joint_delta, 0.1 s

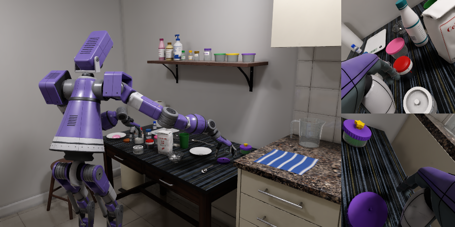R joints 3 61 19 55 36 -48 54, 253 -769 58, 0 0 -100, 18 -98 0, 92, tips 15 -7 124, 24 100 126, 6 101 126, -10 40 66. L joints 45 -2 -70 106 -7 -93 52, 345 -159 111, 0 0 -100, -94 34 0, 84, tips 15 3 124, 24 -96 125, 6 -96 125, -10 -40 66. Torso joints 472. Base. Camera -1360 -812 710, 95 22 -23, 22 -97 -2

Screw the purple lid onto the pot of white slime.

R518497487493492501502499t500500500i500500500m500500500r500500499 L500500500500500500500501t500500500i500500500m500500500r500500500 B500500500
